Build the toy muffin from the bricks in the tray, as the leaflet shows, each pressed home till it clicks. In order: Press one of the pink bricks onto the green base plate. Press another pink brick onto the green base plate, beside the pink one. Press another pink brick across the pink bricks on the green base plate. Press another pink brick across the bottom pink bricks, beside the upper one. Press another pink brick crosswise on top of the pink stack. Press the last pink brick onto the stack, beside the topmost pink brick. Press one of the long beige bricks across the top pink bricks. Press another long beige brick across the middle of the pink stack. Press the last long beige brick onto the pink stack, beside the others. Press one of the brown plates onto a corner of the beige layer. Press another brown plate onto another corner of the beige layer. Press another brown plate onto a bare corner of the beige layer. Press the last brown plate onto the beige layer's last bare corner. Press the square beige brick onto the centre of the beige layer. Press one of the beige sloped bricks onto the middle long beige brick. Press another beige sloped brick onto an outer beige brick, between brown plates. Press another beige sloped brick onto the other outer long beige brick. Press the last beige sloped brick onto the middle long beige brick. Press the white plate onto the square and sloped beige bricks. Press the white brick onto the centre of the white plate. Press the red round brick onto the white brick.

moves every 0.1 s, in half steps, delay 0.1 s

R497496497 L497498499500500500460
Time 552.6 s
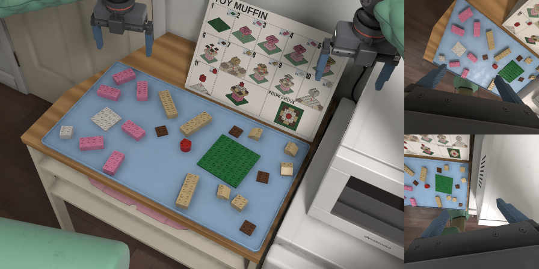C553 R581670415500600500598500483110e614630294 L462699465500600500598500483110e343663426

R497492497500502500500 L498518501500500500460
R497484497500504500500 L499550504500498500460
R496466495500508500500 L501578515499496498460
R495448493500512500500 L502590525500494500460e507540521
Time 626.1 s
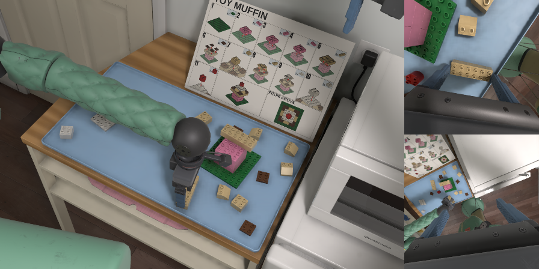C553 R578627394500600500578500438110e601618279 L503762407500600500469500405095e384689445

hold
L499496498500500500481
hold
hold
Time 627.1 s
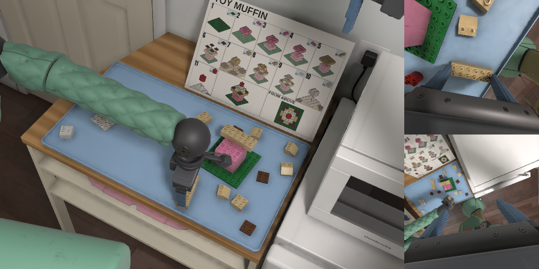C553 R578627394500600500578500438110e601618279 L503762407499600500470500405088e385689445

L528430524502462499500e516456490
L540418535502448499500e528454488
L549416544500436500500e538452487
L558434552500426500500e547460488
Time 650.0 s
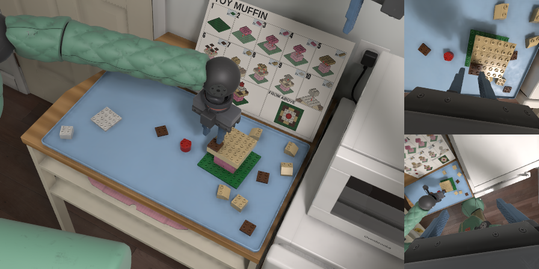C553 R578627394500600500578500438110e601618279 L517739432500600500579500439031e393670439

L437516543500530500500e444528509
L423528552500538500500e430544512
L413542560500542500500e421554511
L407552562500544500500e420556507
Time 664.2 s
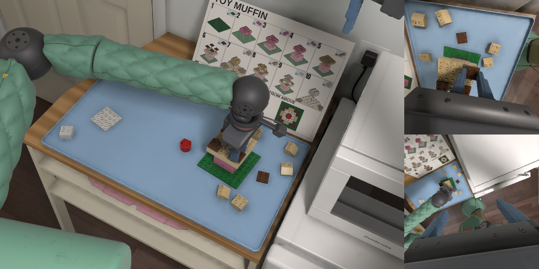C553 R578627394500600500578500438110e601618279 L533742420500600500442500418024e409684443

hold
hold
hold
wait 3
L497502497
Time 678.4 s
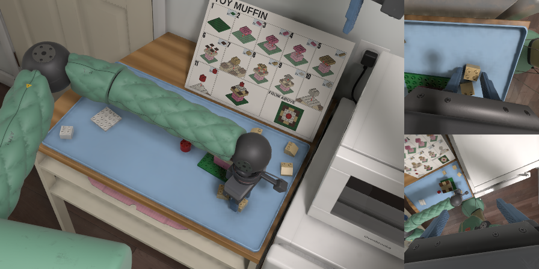C553 R578627394500600500578500438110e600618279 L536765399500600500437500423041e419696444

L499500496
L499498498502500499477
L497498499
L497496499
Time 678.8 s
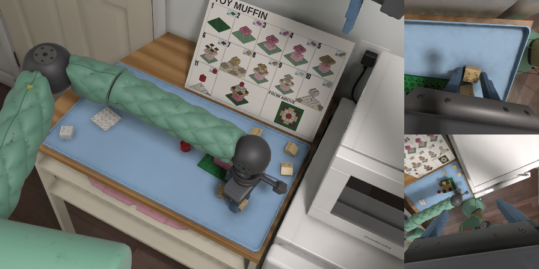C553 R578627394500600500578500438110e601618279 L536766398500600500437500422036e420696444

hold
hold
hold
L497486499
L497472499
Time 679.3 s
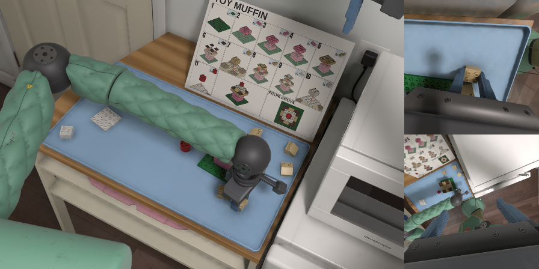C553 R578627394500600500578500438110e601618279 L536766398500600500437500423030e420695444

L498450501e499480496
L498430505e494470496
L496406518e487460494
L494398536498498501500e479460495
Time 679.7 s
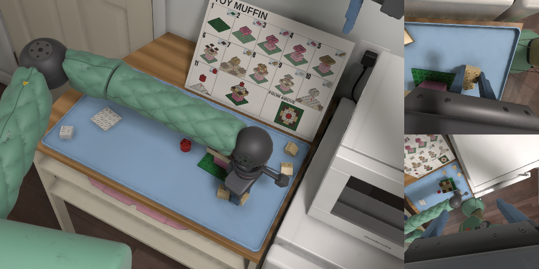C553 R578627394500600500578500438110e601618279 L536756399500600501437500423030e418690443

L488408557498496501500e473470497
L486430575500494500500e470482500
L485456590502494499500e472498504
L486478594502494499500e474506505
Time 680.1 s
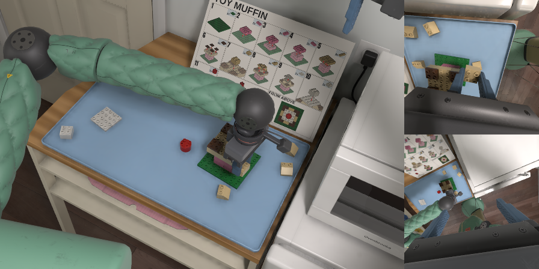C553 R578627394500600500578500438110e600618279 L534738411500600500439499421030e412682442

L486502581500494500500e481516507
L488518563e488524508
L492522543502498499500e496524508
L494518525502498499500e499518504
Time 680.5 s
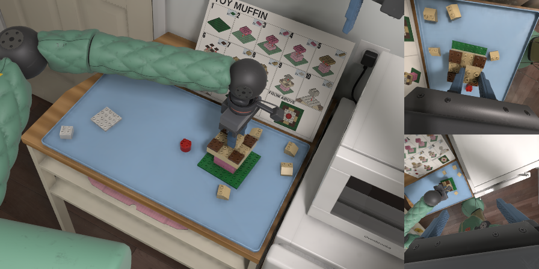C553 R578627394500600500578500438110e601618279 L532738428500600499442499419030e406684443

L496510512
hold
hold
hold
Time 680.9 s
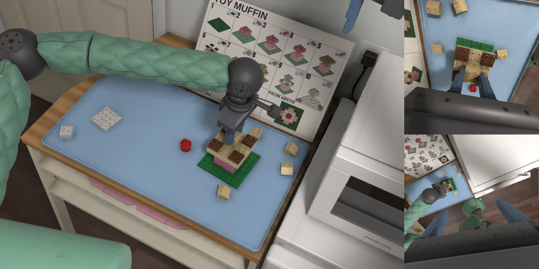C553 R578627394500600500578500438110e601618279 L531741432500600500443500418030e405686444

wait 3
L497508497
L496518495500498500500
L497516497
L499508498
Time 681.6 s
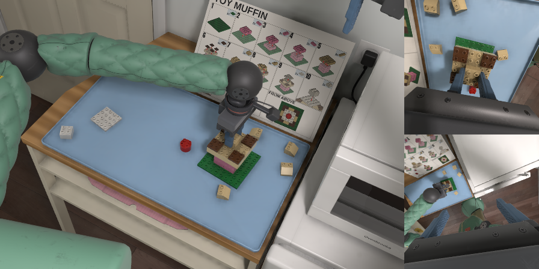C553 R578627394500600500578500438110e600618279 L531744432500600500443500418030e405688444

L499506498
L497508499
L497510499
L497516499
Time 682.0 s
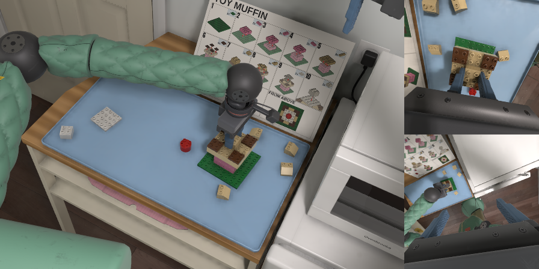C553 R578627394500600500578500438110e601618279 L531745432500600500443500418030e405688444

hold
hold
L497504499
L497498499
L497496499
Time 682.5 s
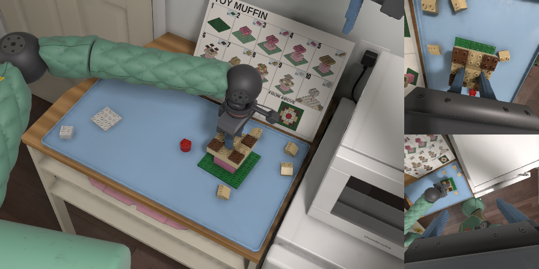C553 R578627394500600500578500438110e601618279 L531745432500600500443500418030e405689444

hold
hold
hold
hold
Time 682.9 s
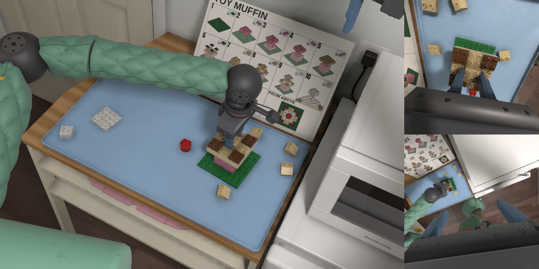C553 R578627394500600500578500438110e600618279 L531745432500600500443500418030e405689444

L497496497
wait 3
L497496497500500500510
L497496499500500500507
L497496499
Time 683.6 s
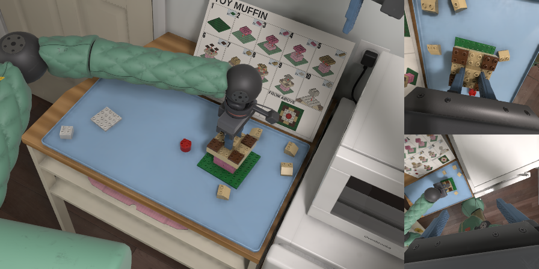C553 R578627394500600500578500438110e600618279 L531745432500600500443500418030e405689444

hold
hold
hold
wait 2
L497486497
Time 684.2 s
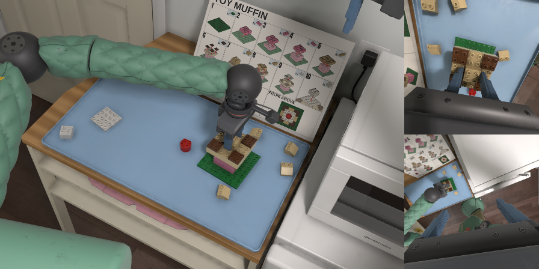C553 R578627394500600500578500438110e601618279 L531745432500600500443500418037e405689444

L497472497
L497450497500498500500e504478494
L495438493500496500504e506470492
L495440479500492500500e504472492
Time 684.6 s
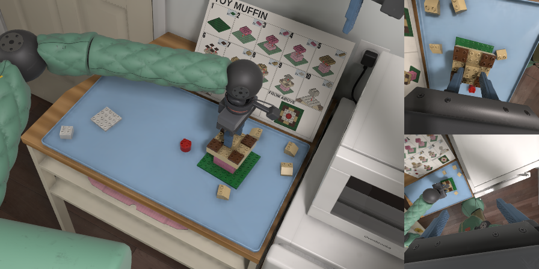C553 R578627394500600500578500438110e601618279 L531740432500600500444500417037e405686444

L492456465500486500500e502476493
L485478446500478500500
L482502430500470500500
L482526424500468500500
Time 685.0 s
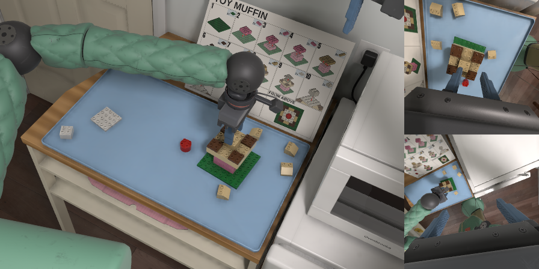C553 R578627394500600500578500438110e601618279 L529731425500600500453500412041e404679442

L482548424500468500500e505508502
L483572440500474500500e508520506
L489586455500482500500e512536511
L493584473498490501500e513544512
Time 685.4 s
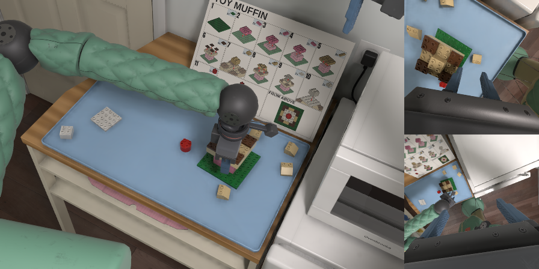C553 R578627394500600500578500438110e601618279 L526741410500600501474501404041e404679442

L495570487e510542511
L496548495499498498500
L497528497
L497510499
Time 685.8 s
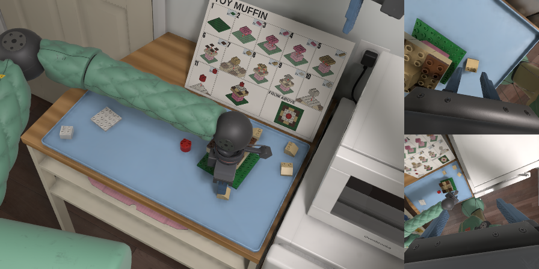C553 R578627394500600500578500438110e601618279 L525757406500600500478500402041e406686444

hold
hold
L497498499
hold
hold
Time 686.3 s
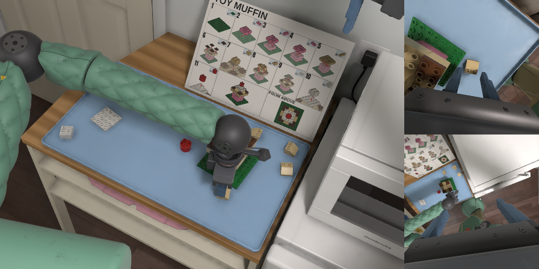C553 R578627394500600500578500438110e601618279 L525759406500600500478500402041e406688444

hold
L501502497
L503510497503502501500
L503520497
L501524497
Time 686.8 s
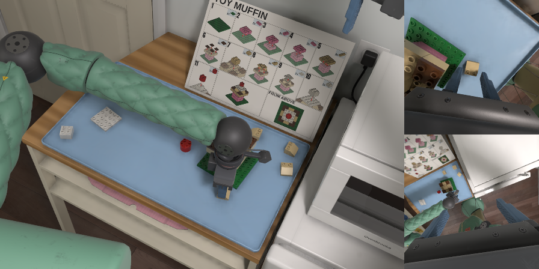C553 R578627394500600500578500438110e601618279 L526761406500600501478501403041e407688444

L497518499
L497508499
hold
hold
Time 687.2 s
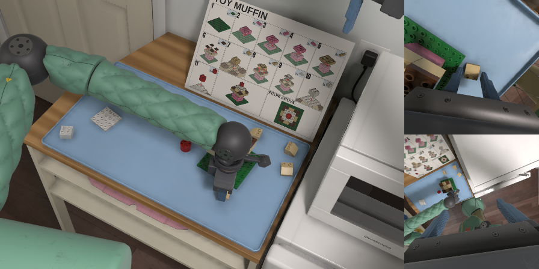C553 R578627394500600500578500438110e601618279 L526764406500600501478501403041e408690444

L499498498500500500478
hold
L497498499
hold
hold
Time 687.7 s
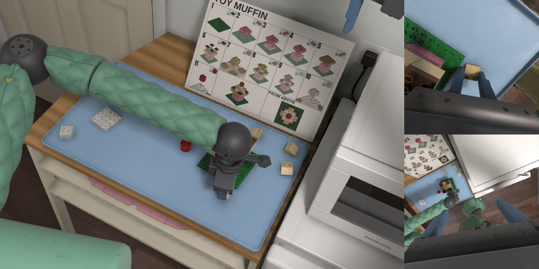C553 R578627394500600500578500438110e601618279 L526764406499600501478500403030e408691445

hold
L497486499
L497472499
L499448498e498476494
L499428498e497466492
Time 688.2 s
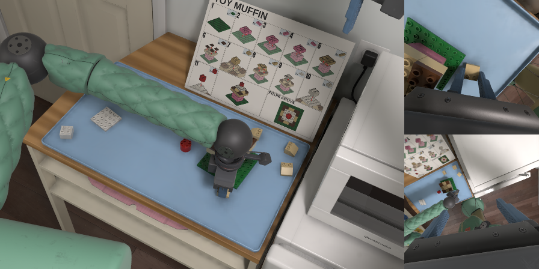C553 R578627394500600500578500438110e601618279 L526761406500600501478500403030e407689444

L501406504500504500500e497462491
L505400513500508500500e499464490
L514410529500514500500e506474492
L522430543500522500500e513488495
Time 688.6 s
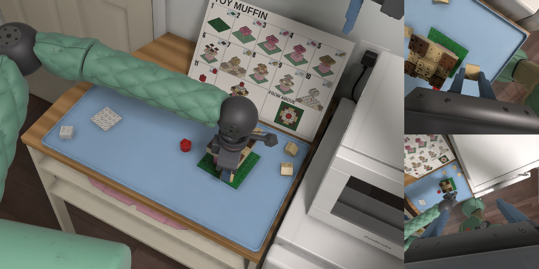C553 R578627394500600500578500438110e601618279 L528740409500600501472501404030e406679442

L530454555500530500500e521506499
L535476564500534500500e526516501
L533492558500530500500
L526500550502526499500
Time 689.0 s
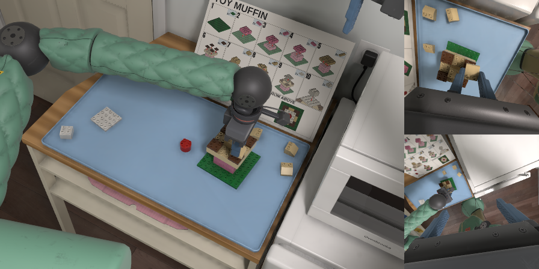C553 R578627394500600500578500438110e601618279 L535734422499600499451499413030e410680441

L516506533501518497500
L509506518501510497500
L503504508502504499500
hold
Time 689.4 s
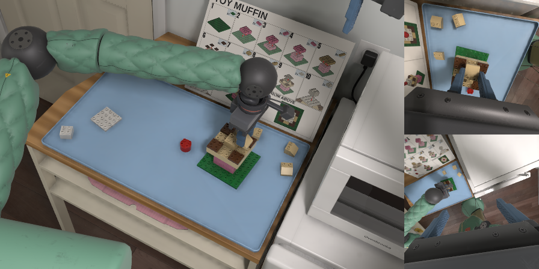C553 R577627394500600500578500438110e601618279 L537736427500600500443500418030e412683442

hold
hold
hold
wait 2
L497504499
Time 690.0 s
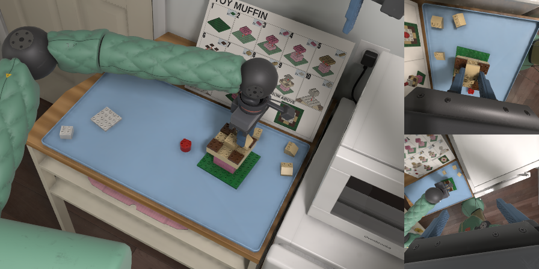C553 R578627394500600500578500438110e601618279 L538736427500600501443500418030e412683442

L499512498500502500500
L499516498
L497516499
L496516499
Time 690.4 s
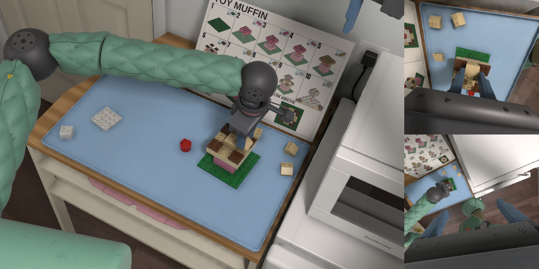C553 R578627394500600500578500438110e601618279 L538739428500600500443500418030e412685442

L496514499
L495510498
L495506498
hold
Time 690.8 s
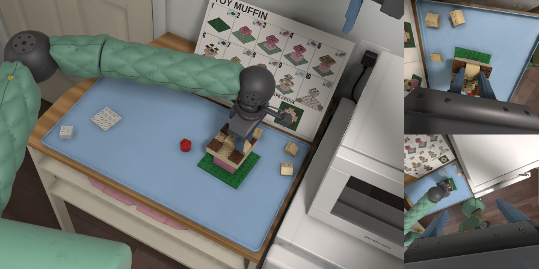C553 R578627394500600500578500438110e601618279 L537742428500600500443500418030e412687443

L497498497
L496498495
hold
L497498497
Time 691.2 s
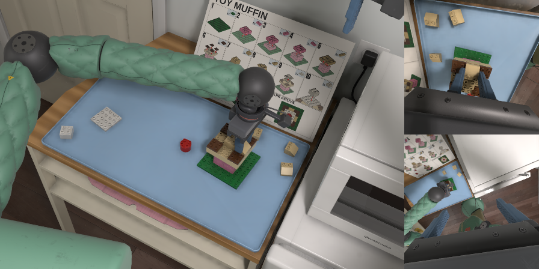C553 R578627394500600500578500438110e601618279 L537743427500600501443500418030e412687443

L497500499
L498504501e506504500
L498508501
L498512501
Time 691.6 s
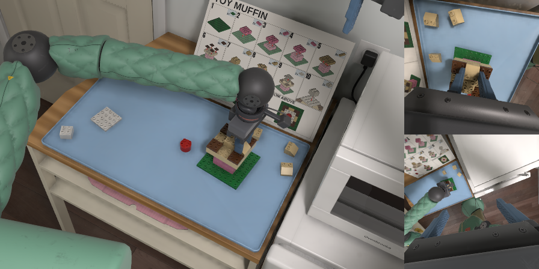C553 R578627394500600500578500438110e601618279 L537743427500600500443500418030e412687443

L498516501
L498514501
L498512501
L500504500
L500498500
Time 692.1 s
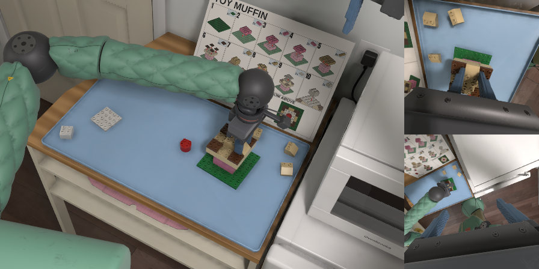C553 R578627394500600500578500438110e601618279 L537744427500600500443500418030e412687443

L500496500
hold
L497496497
hold
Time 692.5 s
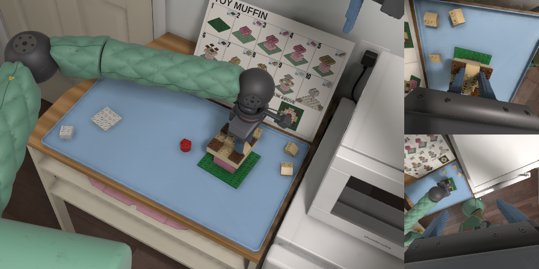C553 R578627394500600500578500438110e601618279 L537744428500600500443500418030e412687443

hold
L497496499500500500510
L497496499500500500507
hold
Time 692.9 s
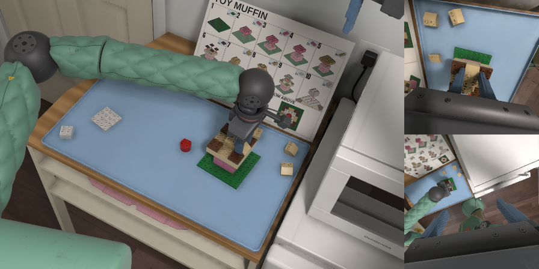C553 R578627394500600500578500438110e601618279 L537744428500600500443500418037e412687443

hold
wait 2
L499486498
L499472498500500500504
L504458501
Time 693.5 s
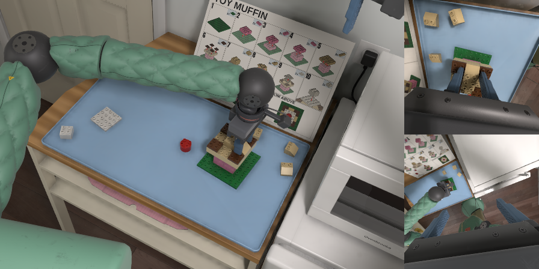C553 R578627394500600500578500438110e601618279 L537743428500600500443500418037e412687443

L514454504e523484492
L534464511500498500500e539490491
L551484518500496500500e555500489
L573510527500494500500e576518488
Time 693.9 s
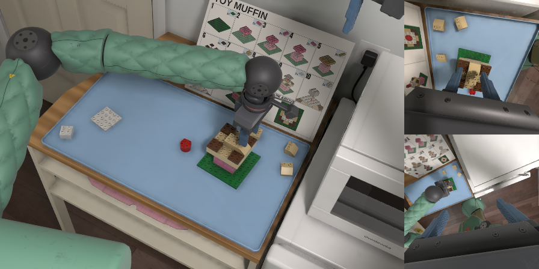C553 R578627394500600500578500438110e601618279 L541735429500600500443500418041e416683441

L588532533500494500500e592532485
L593558535501494497500e598546484
L590576534501494497500e598558483
L578580528502494499500e584558481
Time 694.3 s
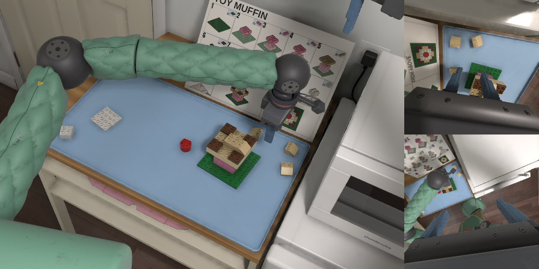C553 R578627394500600500578500438110e601618279 L559742436499600500447499415041e433687438

L560572521502496499500e576556482
L539550516e552542486
L522530509501498497500e535528490
L508512504
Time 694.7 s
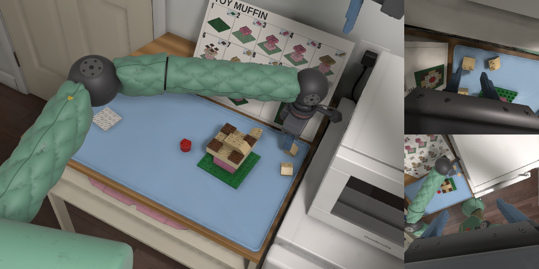C553 R578627394500600500578500438110e600618279 L573757441499600499449499414041e447697435

L500502500
hold
hold
hold
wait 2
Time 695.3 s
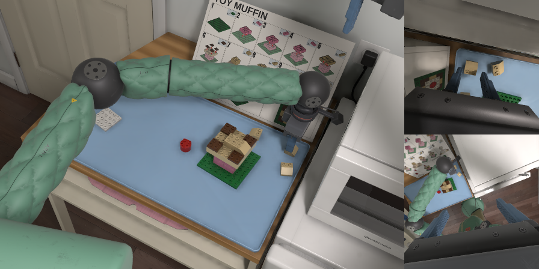C553 R578627394500600500578500438110e600618279 L574759442500600500450500414041e448698435

L499504498
L500510500
L500518500
L500522500
L499516498
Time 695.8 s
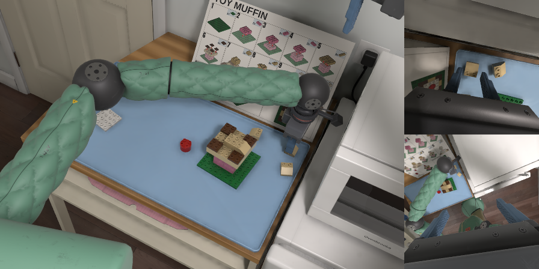C553 R578627394500600500578500438110e600618279 L575762442500600500450500414041e448699435

L497508499
hold
hold
L497496499500498500478
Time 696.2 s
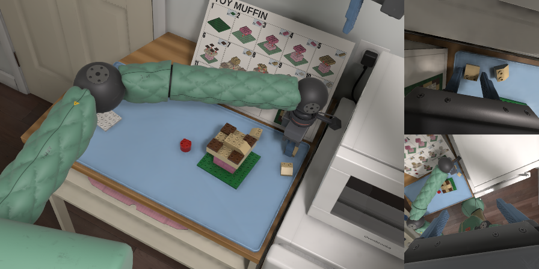C553 R578627394500600500578500438110e600618279 L575765442500600500450500414041e448701435

hold
hold
hold
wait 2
L493486498502496499500
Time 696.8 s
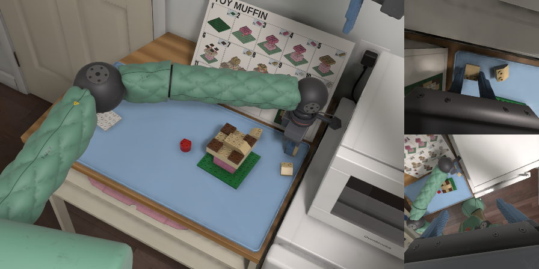C553 R578627394500600500578500438110e600618279 L575765442500600500450500413030e448701435

L486472496502488499500
L475448496500476500500e492476501
L465428496498464501500e482464502
L454408495500452500500e467450503
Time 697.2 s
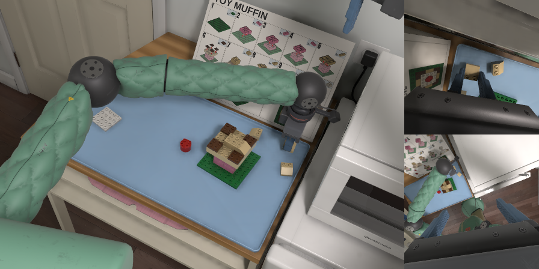C553 R578627394500600500578500438110e600618279 L571757442500600500462500408030e446697436

L442402493500440500500e457446504
L432416492498430501500e447448506
L425438492498422501500e441454506
L421460492500416500500e435462508
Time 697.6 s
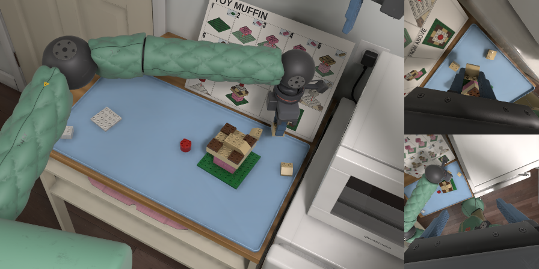C553 R578627394500600500578500438110e600618279 L557738440500600501516500401030e430681437

L423482491500420500500e439474509
L430492493498426501500e445480507
L436498493498432501500e451484505
L449496494500444500500e463488503
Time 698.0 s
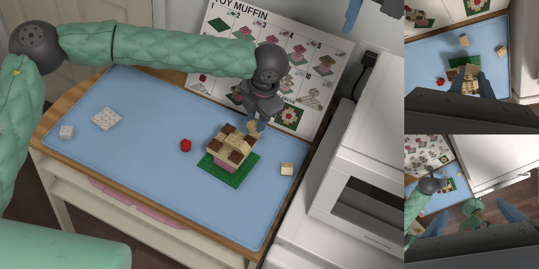C553 R578627394500600500578500438110e600618279 L543736439500600500561500421030e418676439

L460496495500458500500e473490501
L471498495498472501500
L482496496500484500500
L491496499500492500500
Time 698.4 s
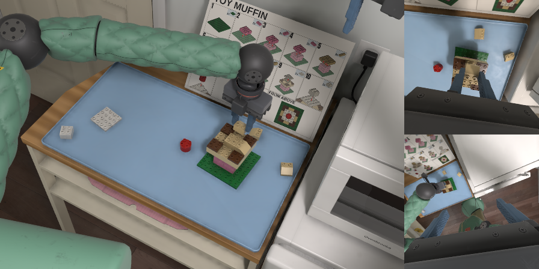C553 R578627394500600500578500438110e601618279 L536736438500600500581500441030e410672439

hold
hold
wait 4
L497506499
L498514501
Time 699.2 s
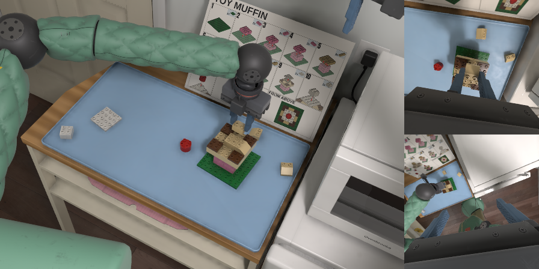C553 R578627394500600500578500438110e601618279 L535736438500600500582500443030e409672439

L498518501
L497516499
L496516495
L494514496
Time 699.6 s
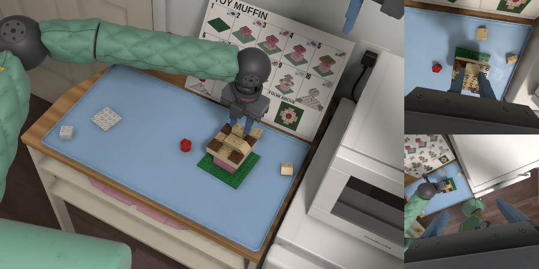C553 R578627394500600500578500438110e601618279 L535740439500600500582500443030e409674439

L494510496
L497506497
hold
L499500498
